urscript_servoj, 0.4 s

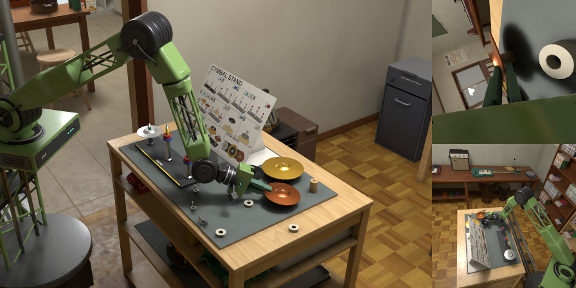R joints 9 54 107 158 51 -82, 1048 -76 807, 91 16 -37, -37 -6 -93, 9. Torso joints 573. Base. Camera 1219 -1476 1805, -22 84 -50, 97 25 0
servoj([0.1488, 0.9466, 1.8744, 2.7513, 0.8880, -1.4398])
rq_move(232)
set_torso([0.573])
set_base([0.000, 0.000, 0.0000])

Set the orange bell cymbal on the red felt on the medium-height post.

servoj([0.1528, 0.9390, 1.9050, 2.7757, 1.0702, -1.4598])
rq_move(255)
